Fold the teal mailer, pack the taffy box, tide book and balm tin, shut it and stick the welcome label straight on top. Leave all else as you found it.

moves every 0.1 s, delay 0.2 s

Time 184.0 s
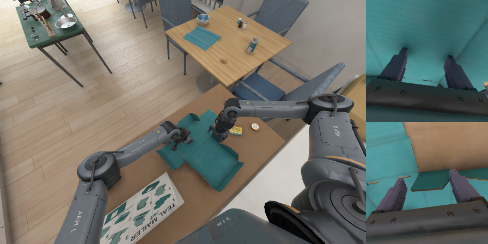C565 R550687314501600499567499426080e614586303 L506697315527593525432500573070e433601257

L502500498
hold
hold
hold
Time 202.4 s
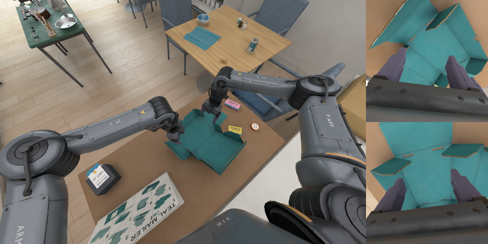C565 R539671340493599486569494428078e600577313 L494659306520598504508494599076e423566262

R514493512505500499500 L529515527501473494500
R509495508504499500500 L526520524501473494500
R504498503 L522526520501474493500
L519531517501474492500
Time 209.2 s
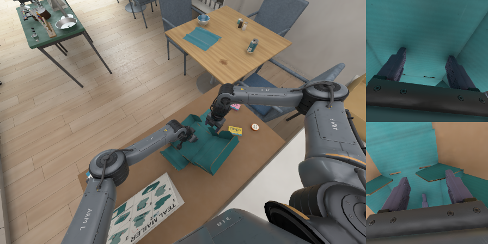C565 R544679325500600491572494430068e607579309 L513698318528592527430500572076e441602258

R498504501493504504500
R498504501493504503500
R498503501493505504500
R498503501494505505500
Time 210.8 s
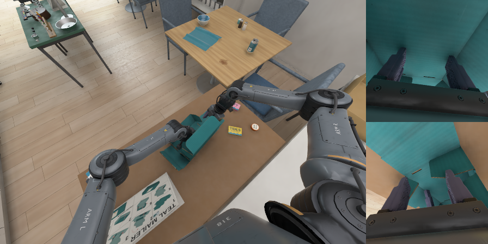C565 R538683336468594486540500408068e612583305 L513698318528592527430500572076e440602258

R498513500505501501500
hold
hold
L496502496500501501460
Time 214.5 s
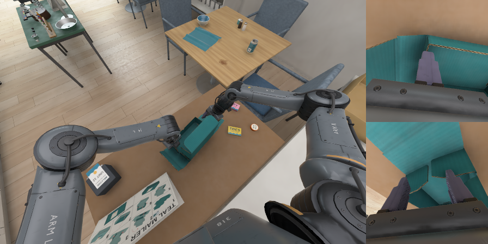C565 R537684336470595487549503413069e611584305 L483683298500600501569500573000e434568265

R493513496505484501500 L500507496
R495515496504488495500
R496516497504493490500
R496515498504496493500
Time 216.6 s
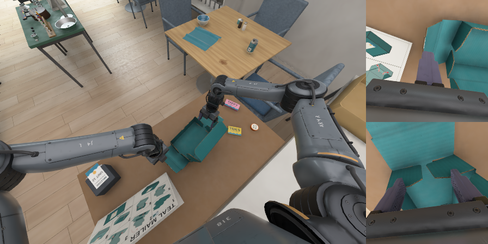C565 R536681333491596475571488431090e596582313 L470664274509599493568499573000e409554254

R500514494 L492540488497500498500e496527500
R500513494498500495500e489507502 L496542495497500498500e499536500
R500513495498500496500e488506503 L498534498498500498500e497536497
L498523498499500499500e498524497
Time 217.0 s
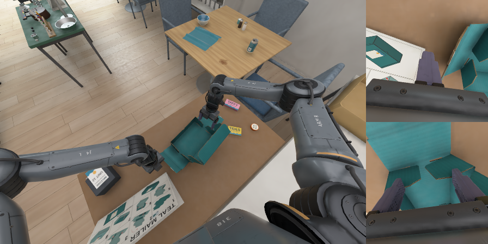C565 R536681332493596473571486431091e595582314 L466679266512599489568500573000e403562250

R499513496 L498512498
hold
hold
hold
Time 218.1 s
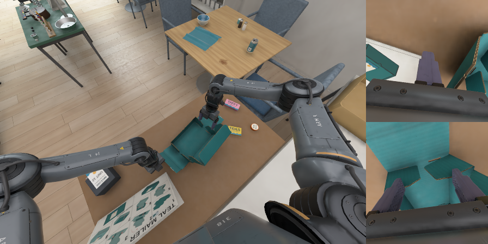C565 R536681332494596472571484431091e594582314 L465687266514598488568500573000e403573250

L507499508
L515497517500499500500
L516497517
L513499514
L511500512
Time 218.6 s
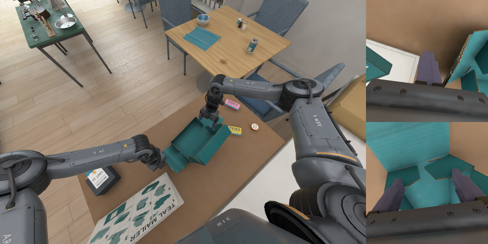C565 R536681332494596472571484431091e594582314 L469687270514598488568500573000e406573252

L510498511499500500512
L508493509
L507488508500500500524
L507485508
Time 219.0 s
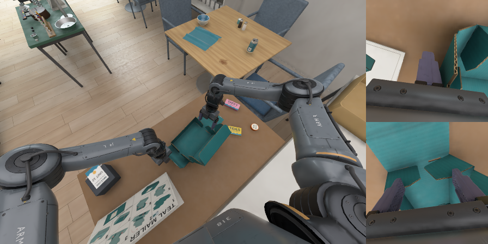C565 R536681332494596472571484431091e594582314 L475686276514598487568500574000e412574256

L506484508500500500523
L506486507
L505489506500500500506
L505490505e507492505
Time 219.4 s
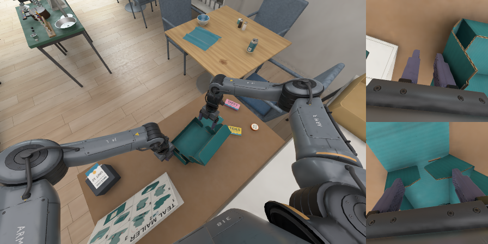C565 R536681332494596472571484431091e594582314 L479680280514598487568500574031e415571258

L504490505500500500506
L505492506
L505493506500500500506
L505493506
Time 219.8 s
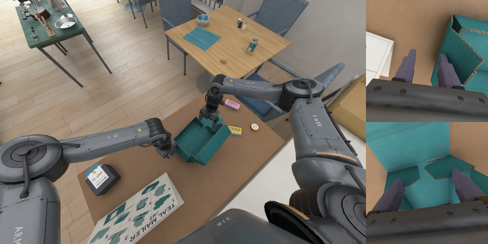C565 R536681332494596472571484431091e594582314 L482675283514598487568500574042e417567259

L505494507500500500512
L507500509
L510506511500500500506
L508509508
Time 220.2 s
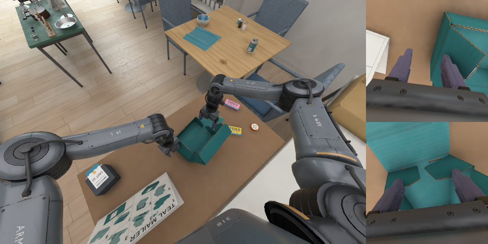C565 R537681332494596473571484431091e594582314 L484672287514598487568500574059e420566261

L505510505501500500505
L504512505
L505512507
L505511506
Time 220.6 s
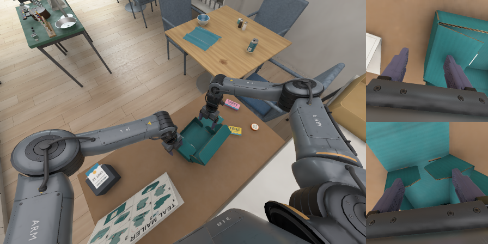C565 R536681332494596472571484431090e594582314 L488675290514598487568500574068e426568263

hold
hold
hold
hold
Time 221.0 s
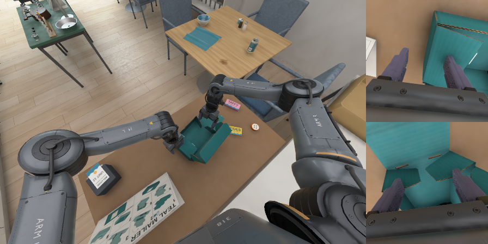C565 R536681333494596473571485431092e594582314 L489676292515598489568498574067e427570263

R503513494498499497494 L501504498
R503513494498499497488 L501500497
R502513495499500498500 L501497497
R501514496499500499500 L501495497
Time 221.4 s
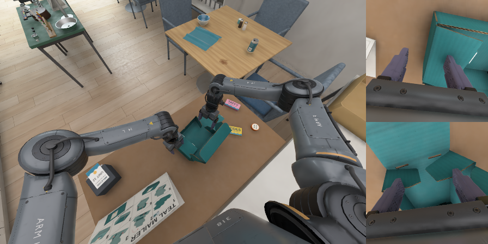C565 R536681333493596473571485431092e594582314 L489676292515598489567498574069e427570263

R500515497500500501500 L500497497
R499515498501500502500
hold
hold
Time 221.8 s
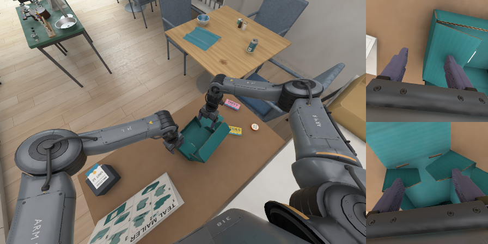C565 R535681333491596472571487431084e594582314 L489674292514598488568499574070e427569263

L500504499
L501508501
R503513494 L502510502
L501509502
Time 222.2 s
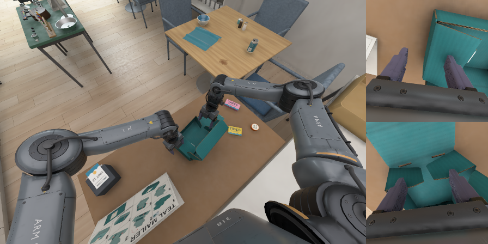C565 R534682334489596473571489431079e595583313 L489675292514598488568499574070e427569263

L501505501
R503513494500500498500
hold
hold
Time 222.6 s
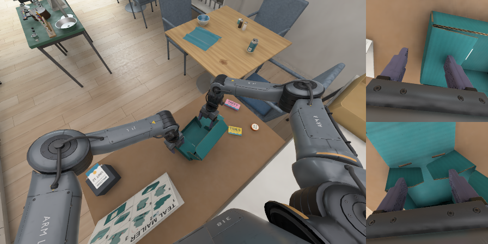C565 R534682334489596473571489431079e595583313 L490678294514598488568499574070e429571264

R503513494500500498495
hold
hold
hold
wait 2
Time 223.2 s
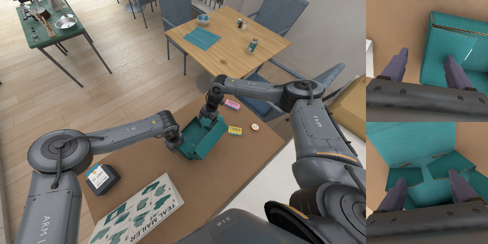C565 R534682334488596474571490431074e595583313 L490678294514598488568499574070e429571263

R504513493499500498493 L502505500
R503514494500500500500 L505511503
R501514494502499502500 L507515504499499500497
R500515495503499504500 L506515501498500499500
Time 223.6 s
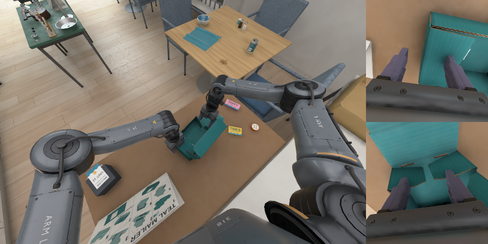C565 R534682334487596475571491430068e596583313 L491679295514598488568499574070e430572264

R501515496503500504500 L506514497496500497493
L509513494494500493500
L511513491492500491500
L509512488490500490500
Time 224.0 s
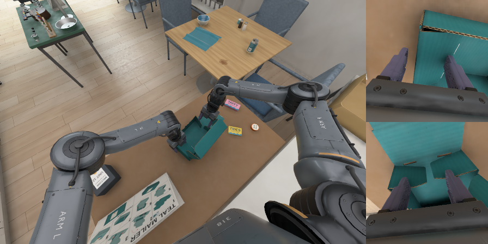C565 R533683335482595476571496430067e599583312 L494685296518597484567500574070e434576264

L507510486491500491500
L503507487493500493493
L501505486494500494500
L501505487495500495493
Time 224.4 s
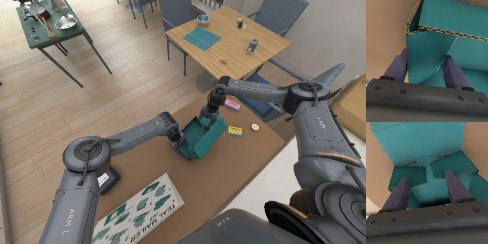C565 R533683335482595476571496430067e599583312 L498689293532591473567499574059e435584263

L502507488495500495500
L502509486493500493493
L502508487494501494500
L501505491497501498493
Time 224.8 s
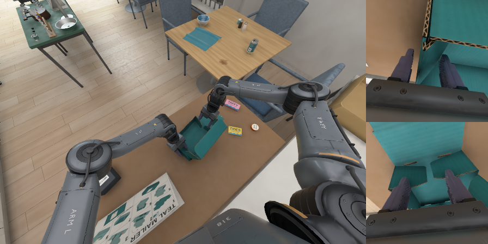C565 R533682335482595476571496430067e599583312 L499691288539585465567499574044e434587262

L500503493498500500500
L498502493498500500493
L498502494
L497502494499500501493
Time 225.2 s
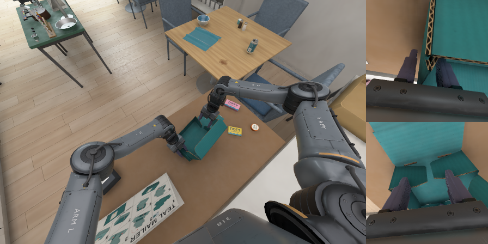C565 R533683335482595476572497430066e599583312 L499692287543582463567498574032e434590261

hold
L498501495499500501493
hold
L499501496499501501493
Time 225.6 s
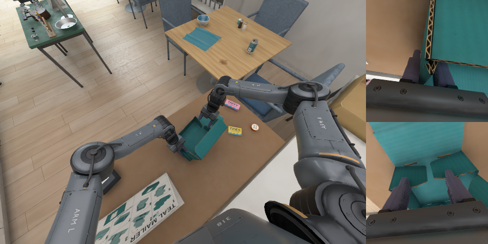C565 R533683335482595476572497430066e599583312 L499693287543582462567499574025e434591261

hold
L499501496
L498505495497500503493
L497509494494500506493
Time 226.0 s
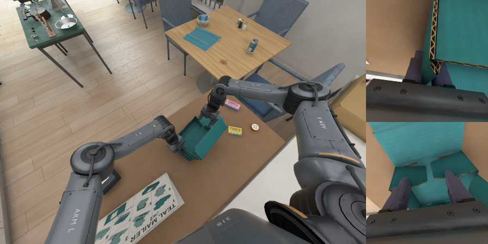C565 R533683335482595476572497430066e599583312 L499693287543582462567499574022e434590261

L498512495495501505500
L499513496497501502493
L500514496
L500516496
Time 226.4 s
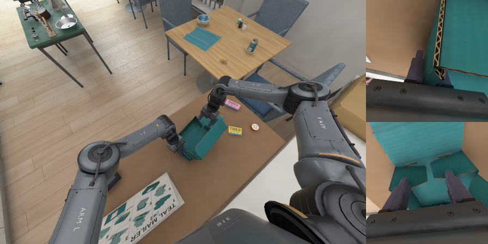C565 R533683335482595476571497430066e599583312 L498694286539582459567505574018e438591262

L501518496
L501519496497501499493
hold
hold
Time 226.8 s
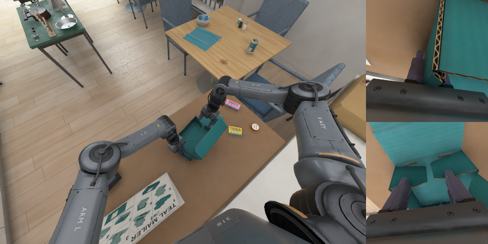C565 R533683335482595476571496430067e599583312 L498695286537584461567505574018e438591262

L503513495
L503511495
L503510495
hold
L503510495
hold
L503509495494500497490
L503507494
L502503494
L502500494
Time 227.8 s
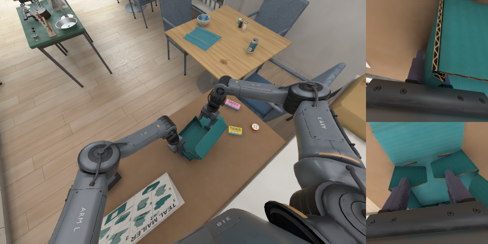C565 R533682335481595476571497430067e599583312 L498696286536585462567505574017e438591262

L502497494
L502497494493500498493
L502498494494500498493
L501500494494500498493
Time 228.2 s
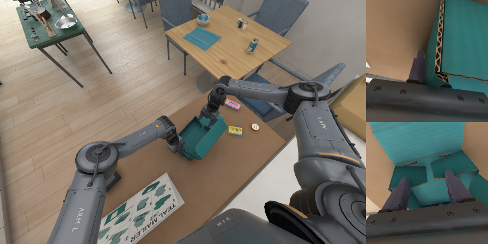C565 R533682335481595476571497430067e599583312 L497695286537585462567504574014e437590262

L501500494
hold
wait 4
L501503493
L501506493
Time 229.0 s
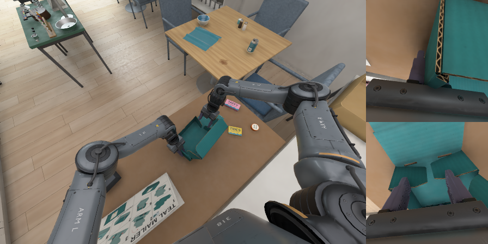C565 R533682335482595477571497430067e599583312 L498695286537585462567504574014e437590262

L500506493
L500506492
L499508491
L498510491
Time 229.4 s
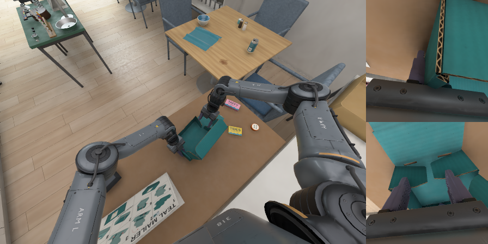C565 R533683335481595477571497430067e599583312 L498696286538584462567503574014e437591261

L498513490
L497514489
L497515489
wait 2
Le515507501
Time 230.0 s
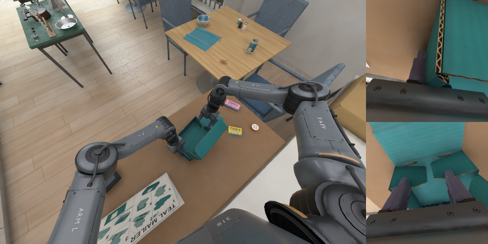C565 R533683335481595476572497430067e599583312 L498696286538584462567503574014e436591261

L497512490
L498510490
hold
hold
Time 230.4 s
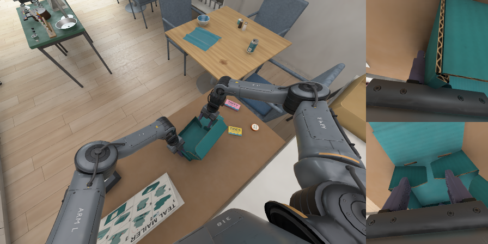C565 R533683335481595476572497430066e599583312 L498696286538584462567503574014e436590262

L497510489494501499504
L496511488
R502514494
hold
L495512488
L495513487
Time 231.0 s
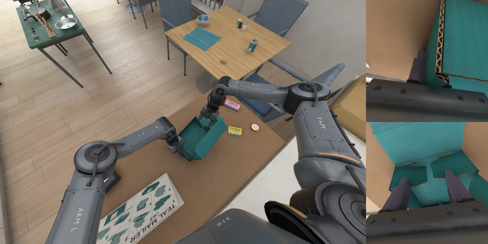C565 R533683335481595476572497430066e599583311 L497696286538584462567503574014e436590262

L494514487
L494515486
L494516486
hold
